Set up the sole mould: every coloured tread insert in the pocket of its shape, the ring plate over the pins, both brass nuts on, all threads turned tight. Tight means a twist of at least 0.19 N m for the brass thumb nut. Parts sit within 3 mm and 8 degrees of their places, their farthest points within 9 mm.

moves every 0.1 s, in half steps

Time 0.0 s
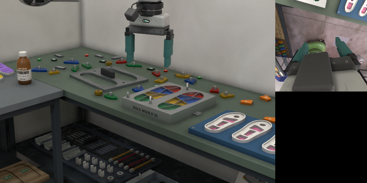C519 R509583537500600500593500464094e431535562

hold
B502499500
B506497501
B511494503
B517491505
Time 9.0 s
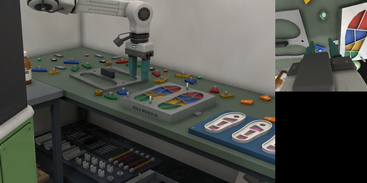C519 R504622633500600500571500430048e427545607

R474474484e470484499
R456486473
R442502467
R448516470
R465522478500502502500
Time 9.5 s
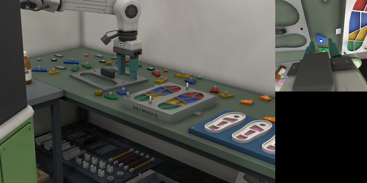C519 R493620626500600500571500430048e415544602

R483520489
R495514495
R498508500
R498504500
hold
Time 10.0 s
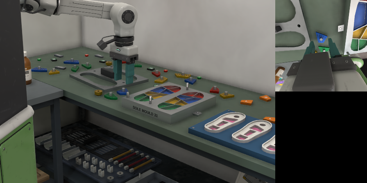C519 R490624625500600500571500429048e414545600

R500500500
hold
hold
R500512500500500500474
R500524500
R500530500
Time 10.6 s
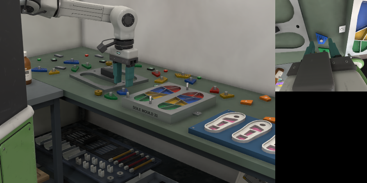C519 R490626625499600500571500429048e414547600

R500528500
R500524498
R500514500
R500506500
hold
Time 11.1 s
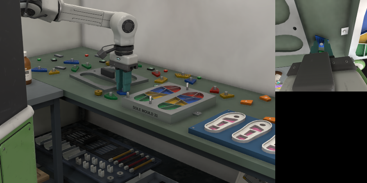C519 R490632625499600500571500429022e416549598

hold
R500500500500500500478
hold
hold
hold
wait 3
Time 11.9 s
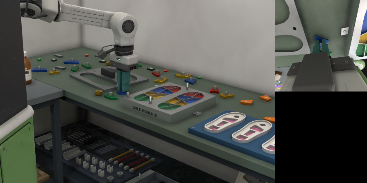C519 R490632625499600500571500429010e416549598

hold
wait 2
R500482500
R502462498
R511446494500508500500e493474517
R525440486500518500500e504470525
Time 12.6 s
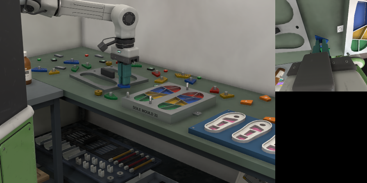C519 R492624624500600500568500427010e415546600

R542442474500530500500e521472532
R560450463500542500500e539476536
R578464453500554500500e560480542
R589476447498562500500e579486541
R594486442498566500500e589490536
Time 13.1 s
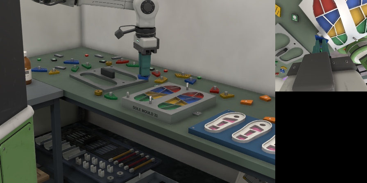C519 R511613613500600500528500404010e427540610

R594492444500568500500e596490531
R594500444500566500500e602492524
R594508444500564498500e603496516
R585518448500558498500
R570526456500550500500
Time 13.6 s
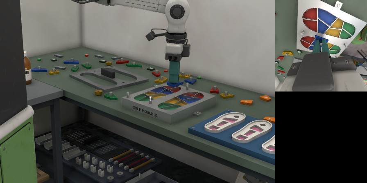C519 R534616599499600500471500404010e453539616

R551532470500536500500
R533534481500524498500
R516526490500512498500
R505516497
R500508498500502500500
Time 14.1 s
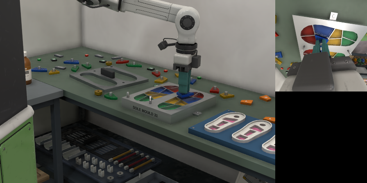C519 R540623595500600500457500410010e463542614

R500506500
hold
R500500500
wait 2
R500500500
R500502500500498500500
R500506500
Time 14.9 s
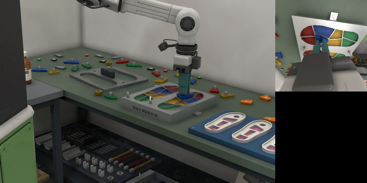C519 R541623595500600500457500410010e463542613

R500508500
R500510500
R500510500
R500508500500500500510
R500504500500500500507
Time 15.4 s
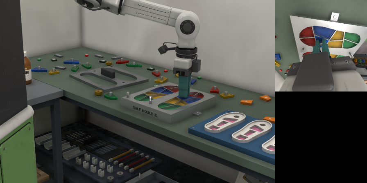C519 R541626595500600500457500410010e463543612

hold
hold
hold
hold
hold
hold
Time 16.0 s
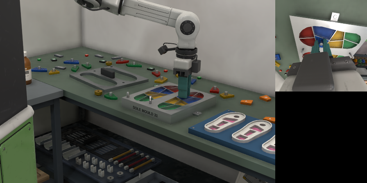C519 R541626595500600500457500410017e463544612

R500488500
R502474500500500500531
R511462506500496500500e508478511
R524456514500492500500
R543458525500488500500
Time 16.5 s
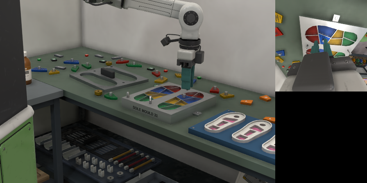C519 R544618597500600500461500408024e465540614

R560466534500484500500
R576476544500478500500
R587484552500476500500
R591494553500474500500
R591504553500474498500e593486474
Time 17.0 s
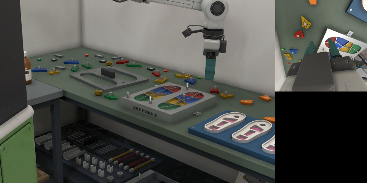C519 R563613608499600500478499402048e483537612

R584518547502476498500
R572528544502480498500
R552536530500486498500
R531536519500490498500
R517530511
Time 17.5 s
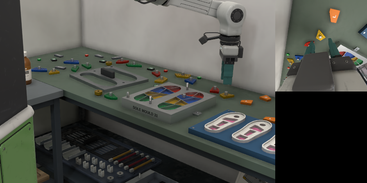C519 R580621618500600499495499400048e502536602

R505522505502498500500
R502512502
R500506500
hold
hold
hold
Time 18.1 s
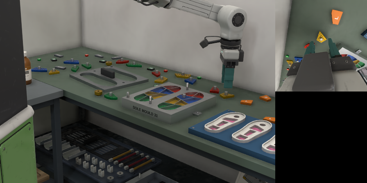C519 R580624618500600500495500400048e505537600

R500510500500500500474
R500522500
R498530498
R498530500
R500524500
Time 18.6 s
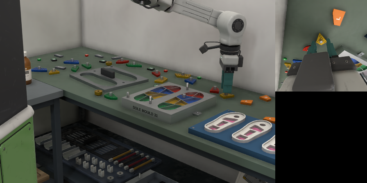C519 R580629618499600500495500400036e507539597

R500516500
hold
R500502500
hold
R500500500500500500478
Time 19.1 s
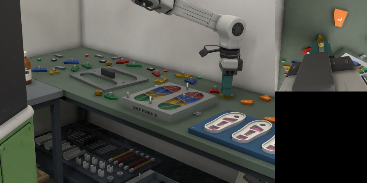C519 R580632618500600500495500400022e508539595

hold
hold
hold
hold
hold
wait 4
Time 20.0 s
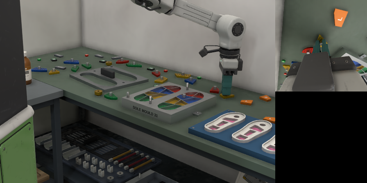C519 R580632618500600500495500400010e508539595

R500482500
R498462500
R488444498
R473440494500498500500e443482552
R451442488500496500500e426484557
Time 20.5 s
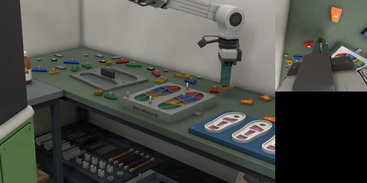C519 R578624618500600500496500400010e500537603

R432452483500496500500e413492553
R414464481498494500500e400502545
R400476478498494502500e393508536
R395486475498492502500e392510528
R395492475500492502500
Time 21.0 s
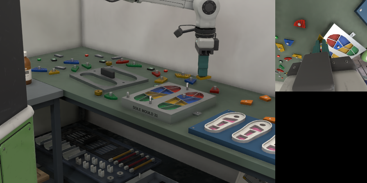C519 R555613613501600500501500400010e474537614

R395496475500492502500
R395500475498494502500
R395506475498494502500e397510498
R396512478500492500500e400506492
R408520480500492500500
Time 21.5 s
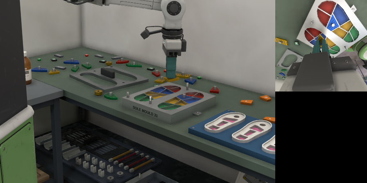C519 R527614607500600501508501400010e446540615

R422528482
R443534487500496502500
R463532492
R481526495
R492518497
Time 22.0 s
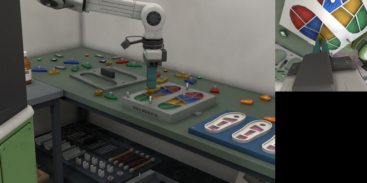C519 R514621604500600500511500401010e434543610

R498510500
R500506502
hold
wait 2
R500500500
R500502500
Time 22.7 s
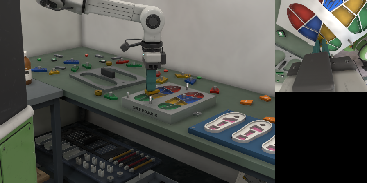C519 R514623603500600500511500401010e434544610

R500506500
R500508500
R500510498
R500512500
R500508500500500500510
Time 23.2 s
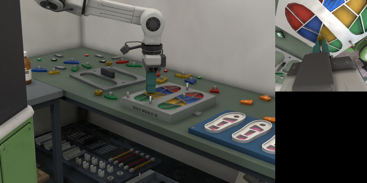C519 R514626603500600500511500401010e434545609

R500504500500500500507
hold
hold
hold
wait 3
R500488500
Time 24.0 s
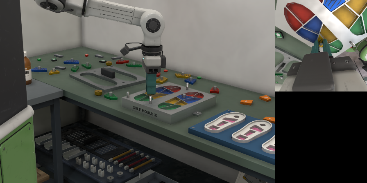C519 R514626603500600500511500401017e434545609

R498474500500500500531
R481460505
R458456512500498500500e455468505
R426464523500496500500e426462496
R403478527498496500500e404464481
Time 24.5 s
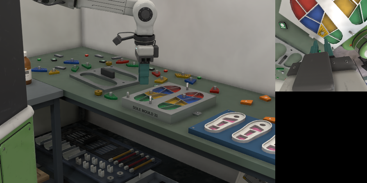C519 R507618605500600501512500401023e424539610

R390496531498496500500e396468468
R390512529500496500500e405474461
R413524525500496500500
R443530517
R470526510
